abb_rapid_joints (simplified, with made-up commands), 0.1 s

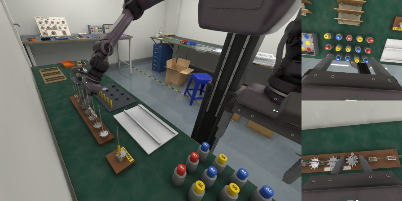R joints 38 61 -75 80 -20 -19 -91, 546 -385 36, 53 1 -85, 0 -100 0, 45. L joints 100 56 -116 117 -72 -3 149, 406 239 216, 0 0 -100, 0 -100 0, 110. Torso joints 874. Base. Camera 673 229 430, -57 -61 -54, -75 65 6
T_ROB_R: MoveAbsJ [38.0,60.9,-75.3,79.6,-19.8,-18.9,-90.7], v10, fine, tool0;
T_ROB_R: g_MoveTo 45.3;
T_ROB_L: MoveAbsJ [99.8,56.3,-115.8,116.5,-71.7,-2.9,148.6], v10, fine, tool0;
T_ROB_L: g_MoveTo 110.0;
Set_torso [874.1];
Set_base [0.0,0.0,0.0];

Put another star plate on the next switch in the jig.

T_ROB_R: MoveAbsJ [38.0,61.0,-75.3,79.6,-19.8,-18.9,-90.7], v10, fine, tool0;
T_ROB_R: g_MoveTo 50.7;
